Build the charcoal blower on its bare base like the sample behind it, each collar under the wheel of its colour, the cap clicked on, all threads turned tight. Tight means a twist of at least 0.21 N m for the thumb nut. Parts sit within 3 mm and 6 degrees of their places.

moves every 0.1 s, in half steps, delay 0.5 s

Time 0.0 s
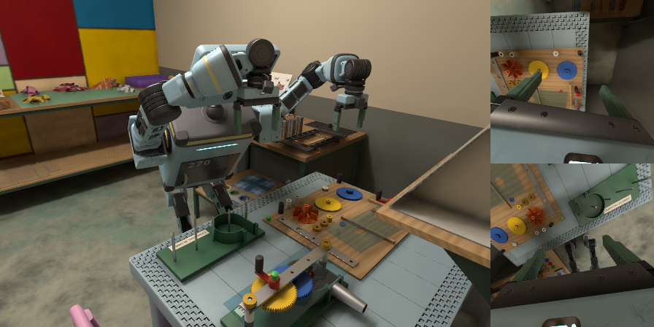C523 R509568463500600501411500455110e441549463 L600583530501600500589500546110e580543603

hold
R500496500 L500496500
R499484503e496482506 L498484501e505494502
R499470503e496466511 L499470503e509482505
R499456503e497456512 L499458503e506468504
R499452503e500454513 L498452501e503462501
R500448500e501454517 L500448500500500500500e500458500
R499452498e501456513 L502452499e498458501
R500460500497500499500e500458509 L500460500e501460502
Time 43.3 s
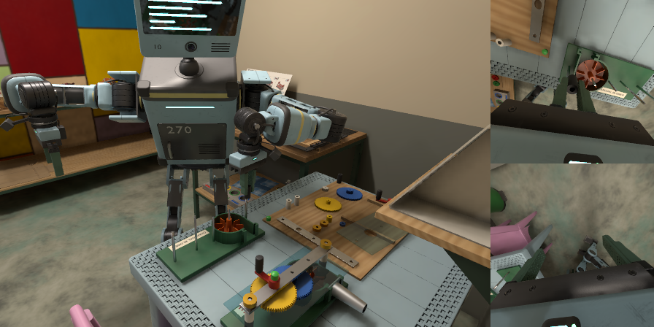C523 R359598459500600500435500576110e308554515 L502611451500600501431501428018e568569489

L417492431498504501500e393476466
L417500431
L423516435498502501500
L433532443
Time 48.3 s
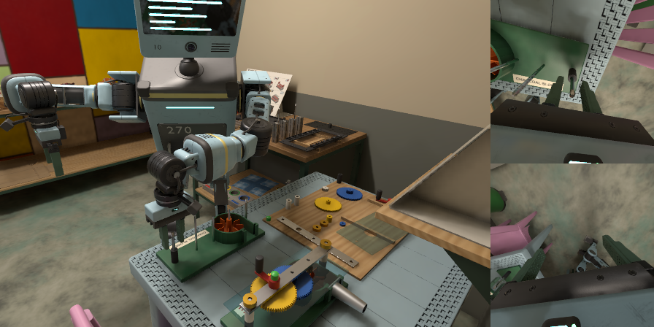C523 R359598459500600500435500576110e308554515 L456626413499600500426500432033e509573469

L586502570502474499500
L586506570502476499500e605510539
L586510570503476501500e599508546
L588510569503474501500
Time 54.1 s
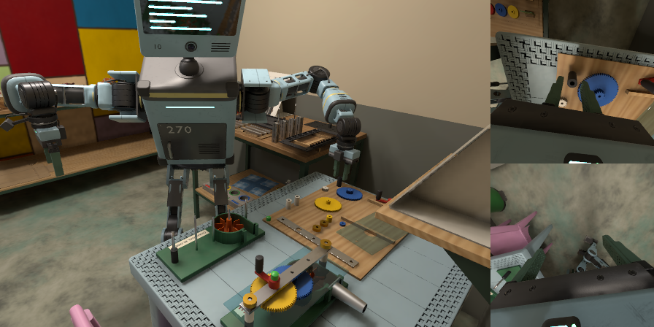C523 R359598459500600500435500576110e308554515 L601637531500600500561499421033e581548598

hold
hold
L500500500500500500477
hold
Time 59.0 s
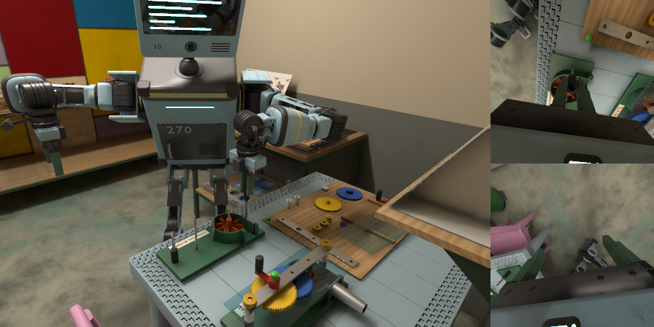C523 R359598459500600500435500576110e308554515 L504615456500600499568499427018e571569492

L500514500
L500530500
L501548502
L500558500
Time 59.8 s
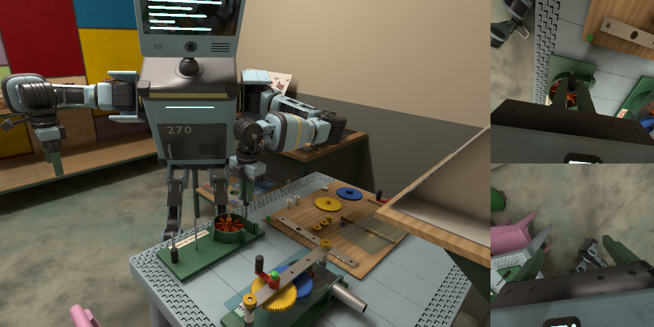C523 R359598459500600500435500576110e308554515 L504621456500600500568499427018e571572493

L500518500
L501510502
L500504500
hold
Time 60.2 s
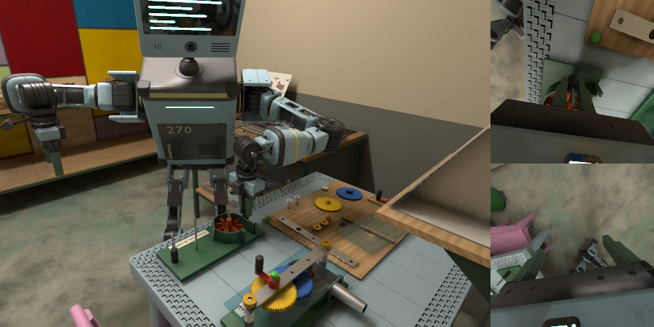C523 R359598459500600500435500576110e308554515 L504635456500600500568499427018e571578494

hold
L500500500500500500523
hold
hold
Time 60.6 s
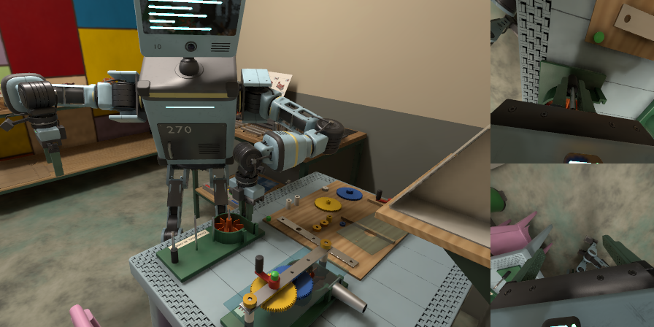C523 R359598459500600500435500576110e308554515 L504638456500600499568499427018e571580494

hold
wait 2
L500492500
L500478500
L500452500
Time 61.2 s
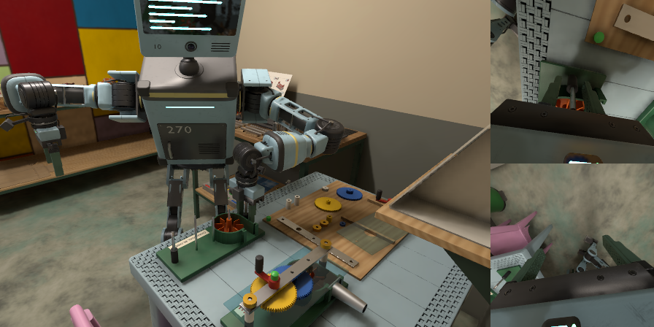C523 R359598459500600500435500576110e308554515 L504639456500600500568499427041e571580494

L500424500
L514412502500492500500
L541416507500478500500
L569436514500462500500
L588462518500450500500e555472565
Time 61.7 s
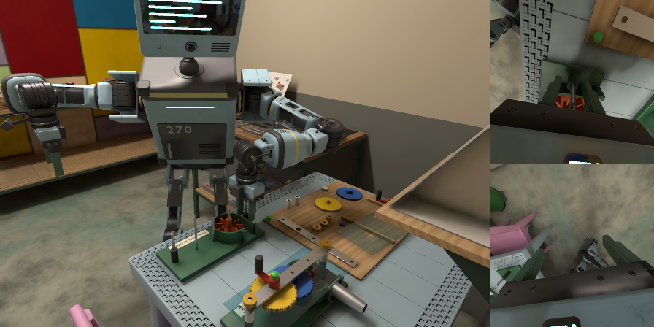C523 R359598459500600500435500576110e308554515 L504635456500600499568499427041e571579494

L602482519502442499500e555478576
L602494520502442499500e552486582
L604500520500442500500e544488583
L604502520500442500500
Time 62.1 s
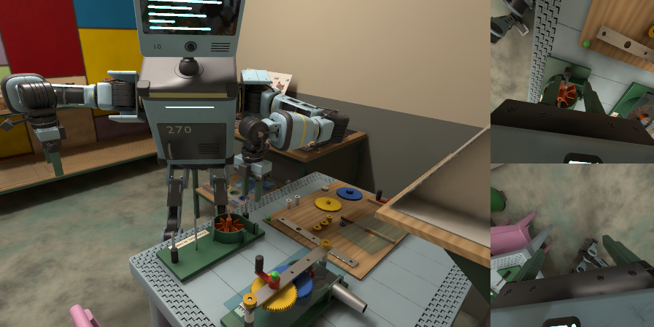C523 R359598459500600500435500576110e308554515 L509617457500600499576499435041e574571496

L604504520500440500500
L602506519502442499500
L604504520502442499500
L602504520500442500500
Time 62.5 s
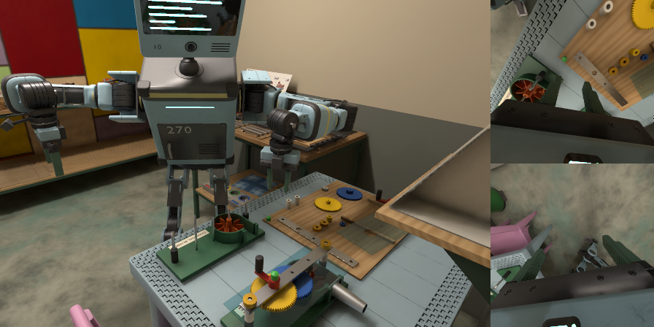C523 R359598459500600500435500576110e308554515 L531614462500600499596499472041e586567512

L604504520499440498500
L602504519499442498500
L602504519500442500500
L602506520500442500500
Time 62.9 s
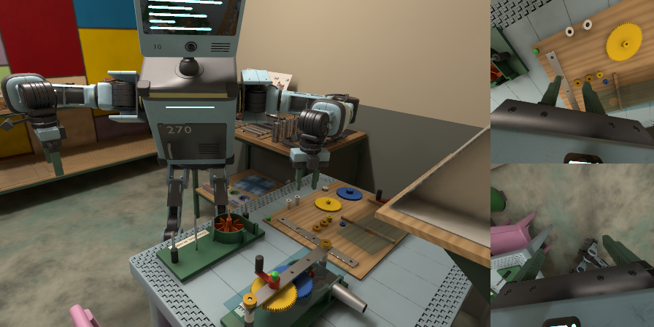C523 R359598459500600500435500576110e308554515 L554614466500600500599500517041e593565530

L602506520502442499500
L602504519500442500500
L603504518499442498500
L604504520499442498500
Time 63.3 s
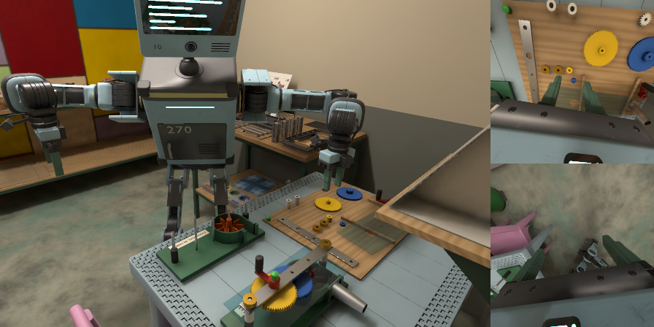C523 R359598459500600500435500576110e308554515 L576615470500600500581500558041e596562544

L602504520500442500500
L602504520501442497500
L604506520501442497500
L603508518499442498500
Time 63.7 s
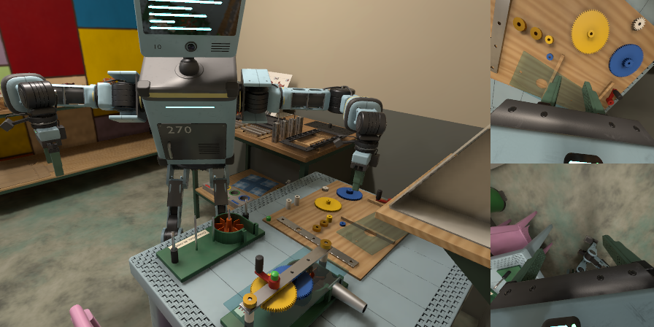C523 R359598459500600500435500576110e308554515 L599616475499600500548500588041e596561551

L601508517499444498500
L596510517499446498500
L580514515500454500500e499508456
L555516509501468497500
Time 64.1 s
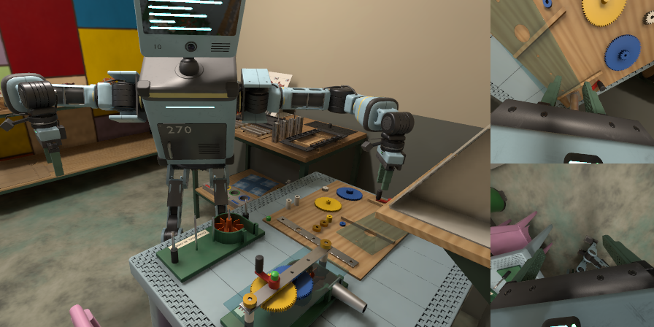C523 R359598459500600500435500576110e308554515 L621617479500600500506500600041e596560552

L530510503501484497500
L511506499
hold
L499500498499500498500
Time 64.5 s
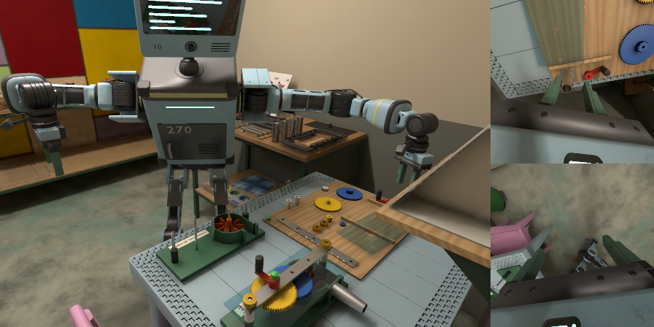C523 R359598459500600500435500576110e308554515 L643619483499600499465500594041e596563545

L500500500
hold
hold
L500514500
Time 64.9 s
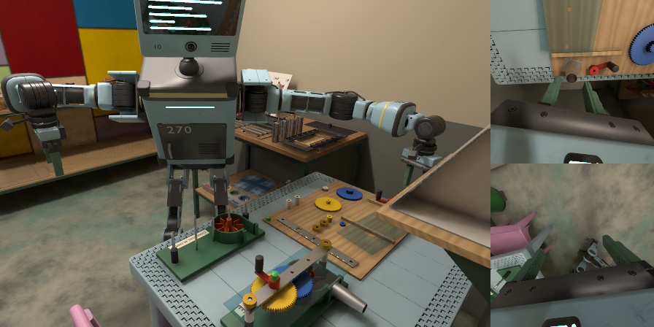C523 R359598459500600500435500576110e308554515 L649621484500600500455500589041e595564540

L500530500
L501554497504500494500
L501570497508500483500
L499564498516500468500
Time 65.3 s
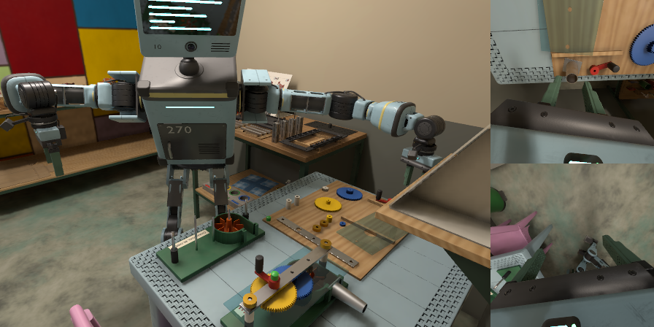C523 R359598459500600500435500576110e308554515 L649621484500600500454501589041e595564540

L500542500523500454500
L500528500526500448500
L503520501526500448500
L500516500525500451500
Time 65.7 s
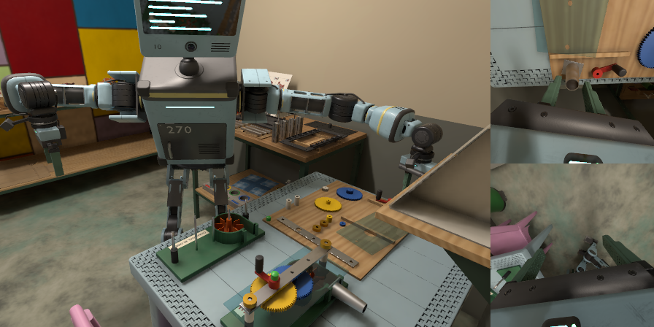C523 R359598459500600500435500576110e308554515 L649630484504600502454500589041e595565539

L500514500523500456500
L500512500517500466500
L500512500511500477500e494508478
L499512498
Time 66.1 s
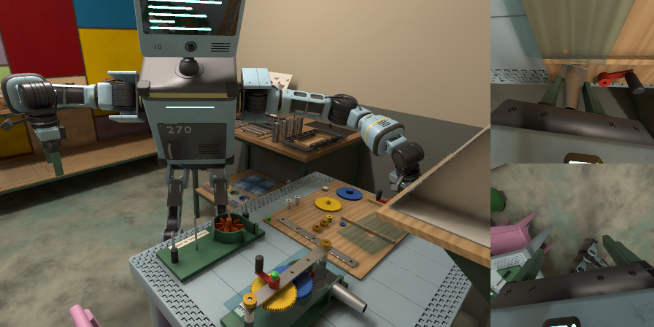C523 R359598459500600500435500576110e308554515 L649639484537591518454501589041e595567540

L501508497
L500508500
hold
hold
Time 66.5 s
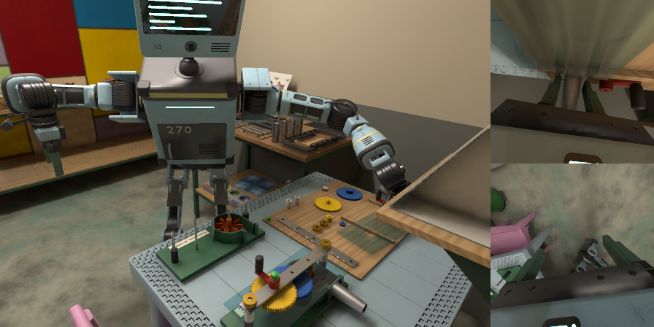C523 R359598459500600500435500576110e308554515 L649642484561573531454501589041e594572535

L500508500501500502479
hold
hold
hold
hold
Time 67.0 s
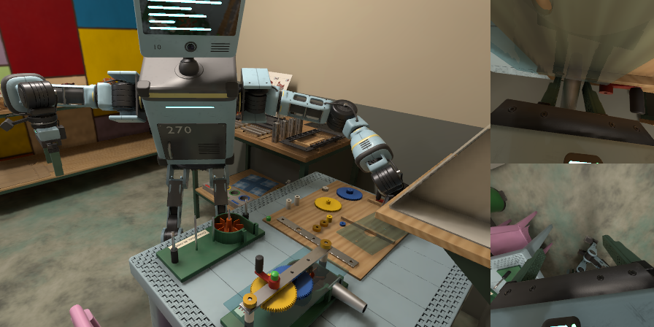C523 R359598459500600500435500576110e308554515 L649643484563570532454501589041e593572533

hold
L500502500
L500494500499502503500
L495480498497502504500
L484468494498504505500
L457460483495512513500
L427460468491520522500
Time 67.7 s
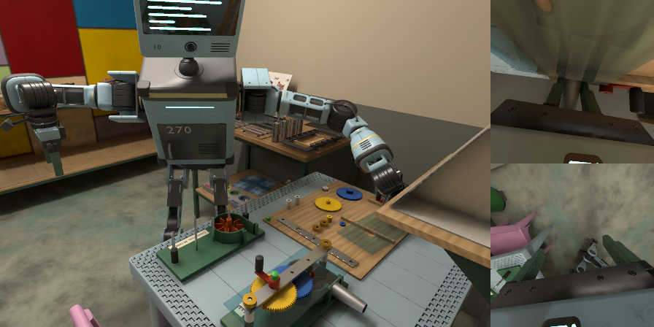C523 R359598459500600500435500576110e308554515 L649643484564570532454501589031e593572533

L407470462489524529500
L397482460489526534500
L395490459491526533500
L395494459492528535500
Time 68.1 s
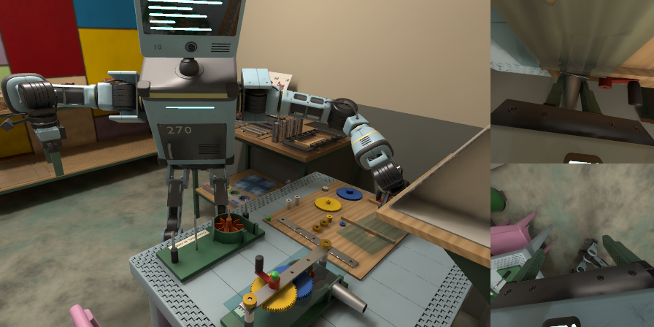C523 R359598459500600500435500576110e308554515 L647639483562572530456501590031e594570535

L393498460495528536500
L391498461496528535500
L391498461498528534500
L391498461499528536500e497498475
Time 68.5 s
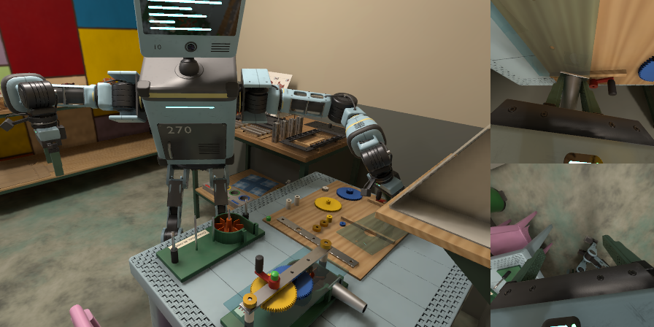C523 R359598459500600500435500576110e308554515 L629632475551585514472500596031e595566542

L392496462501528535500
L393494464503528534500
L392496467505528535500
L393494466507526534500
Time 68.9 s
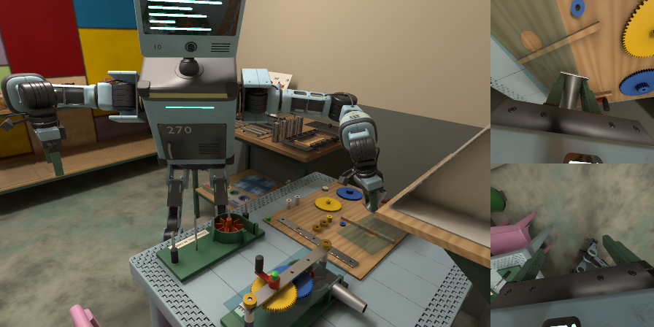C523 R359598459500600500435500576110e308554515 L606631467530595502493500600031e595566541

L392494467509528533500
L394492468511528532500e477514436
L393492469513528532500e470512428
L394492468513526532500
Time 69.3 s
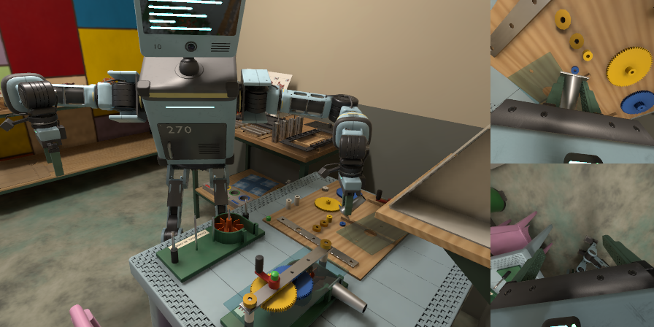C523 R359598459500600500435500576110e308554515 L582630459505600499514500599031e594566534

L395492470514526531500
L395490470516528530500
L396492471518528529500
L399492472519528526500
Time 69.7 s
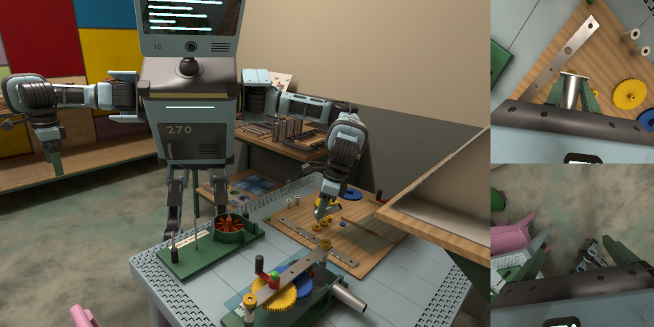C523 R359598459500600500435500576110e308554515 L558629452480598507535500594031e590570521

L401496473521526526500e418518419
L408498474520524524500e414512425
L432504481515518517500e427514444
L459508488509512509500
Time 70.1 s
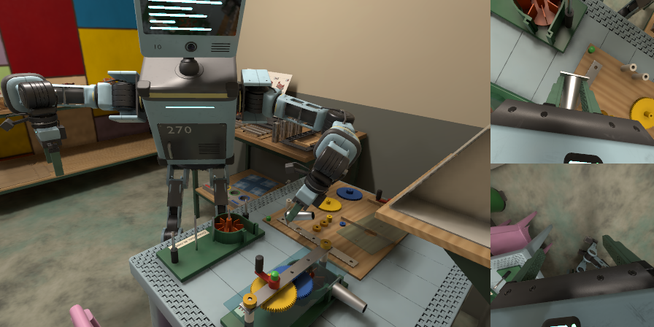C523 R359598459500600500435500576110e308554515 L535627445462589524554500584031e581574505

L482506495
hold
L500500500500500500500
L502500499
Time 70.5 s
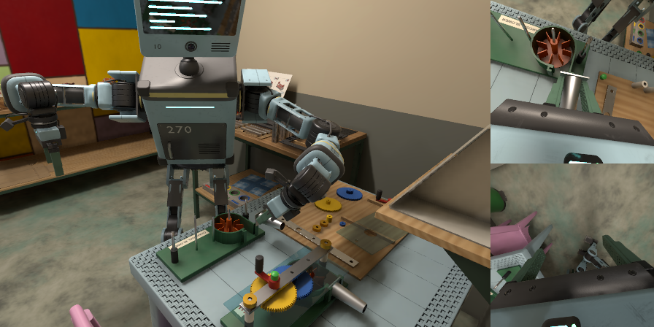C523 R359598459500600500435500576110e308554515 L514626439452575546569500572031e563578487

hold
hold
hold
L501504502
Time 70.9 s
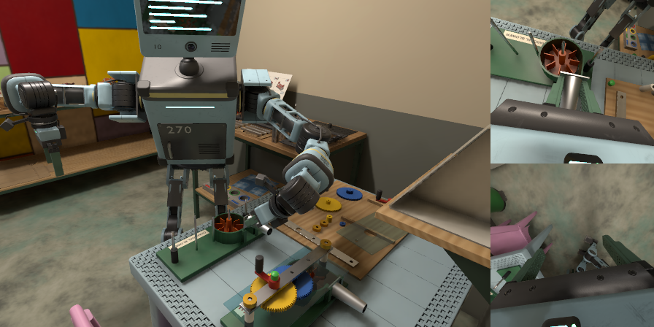C523 R359598459500600500435500576110e308554515 L508627438452571551573500568031e556580483

L501508502501500497500
L501510502
L500510500
L500514500
L500518500
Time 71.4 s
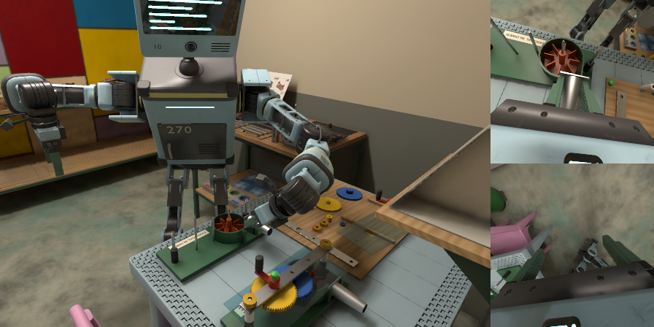C523 R359598459500600500435500576110e308554515 L508627438452571551573500568031e556580483

L500522500
L500528500
L501532502
L501534502
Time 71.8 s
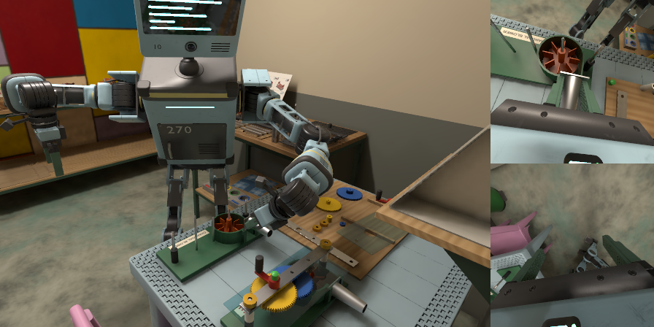C523 R359598459500600500435500576110e308554515 L508629438453571552573499568031e556581483

hold
hold
L499516503
L499510503
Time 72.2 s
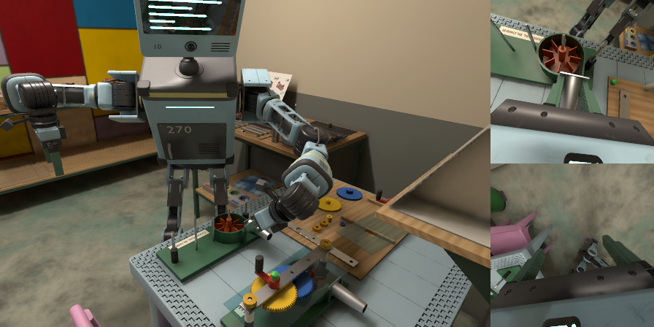C523 R359598459500600500435500576110e308554515 L508631438452570552573500568031e555582482

L499508503
hold
hold
L499508503499500498510
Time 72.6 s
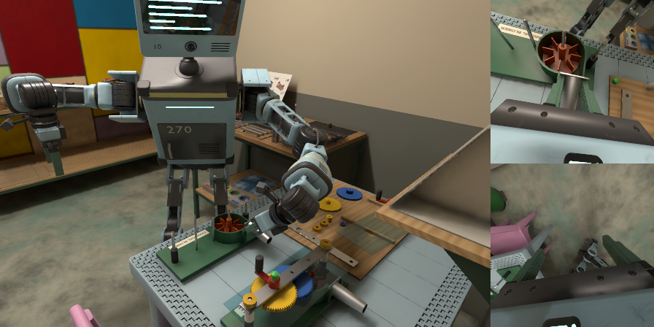C523 R359598459500600500435500576110e308554515 L508632437451570552573500568031e554583482

hold
hold
hold
hold
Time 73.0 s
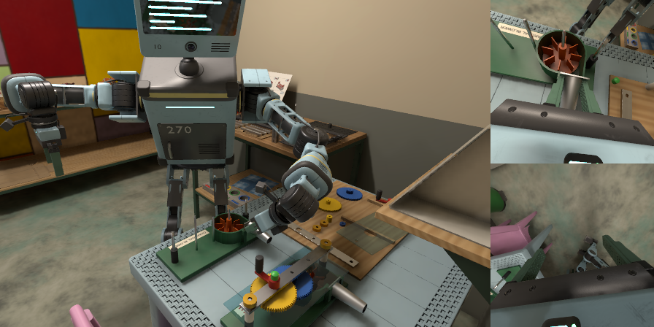C523 R359598459500600500435500576110e308554515 L508632437452571552573500568031e555583483

hold
L500492500
L501478497
L501466497492500493500
L500460500477500480500
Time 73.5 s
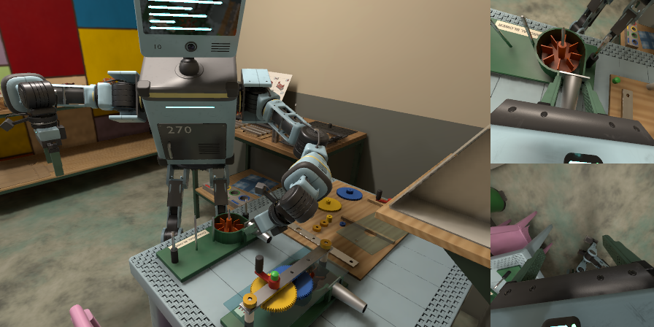C523 R359598459500600500435500576110e308554515 L508633438453571552573499568041e555583483

L497466504462500467500
L494480507454500458500e547452524
L494490507450500455500
L494492507453502456500
L494492505462502465500
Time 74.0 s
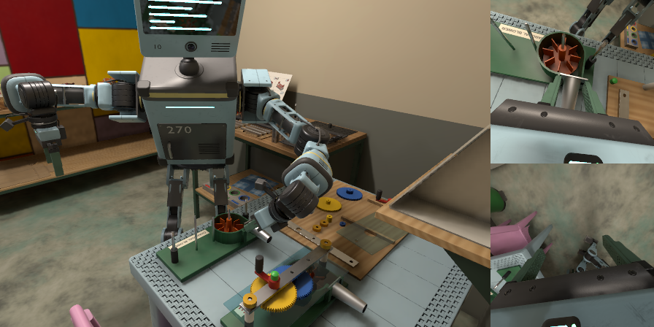C523 R359598459500600500435500576110e308554515 L508630437453572551573499568041e556581483

L495494503473500475500
L498498501485500487500
hold
L500500500499500498500
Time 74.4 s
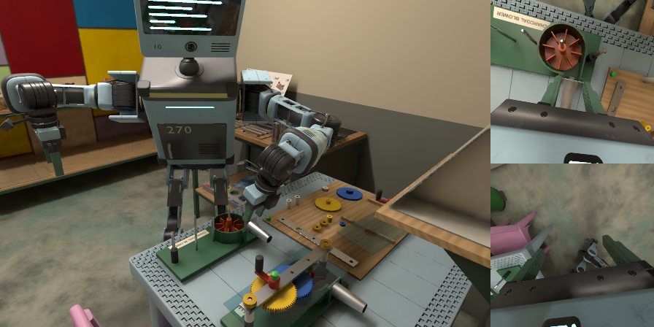C523 R359598459500600500435500576110e308554515 L508624438480596522573500568041e566572488

hold
hold
L501504502501500502473
L501508502
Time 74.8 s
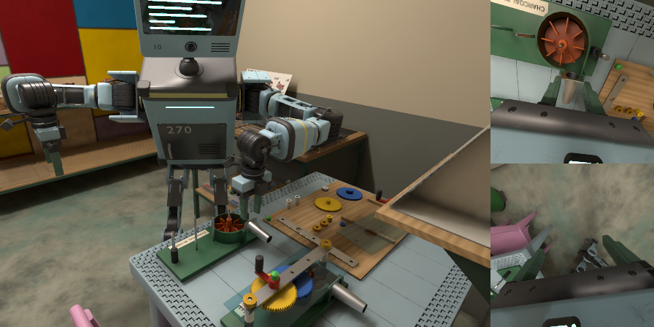C523 R359598459500600500435500576110e308554515 L507623439499600500573501568041e567568488

L500512500
L500516500
L500522500
L500528500
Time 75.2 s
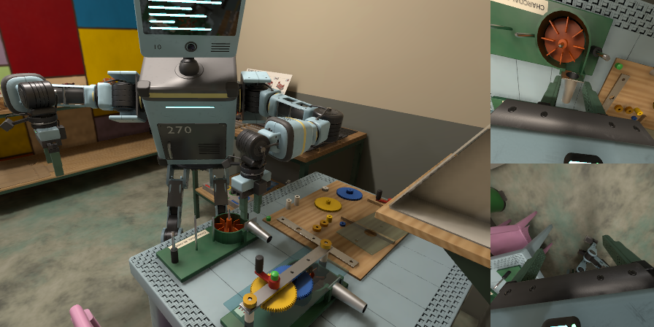C523 R359598459500600500435500576110e308554515 L507623439500600499573500568041e566568488

L500530500
L498542501
L500552500502500499500
L500554500e496516500
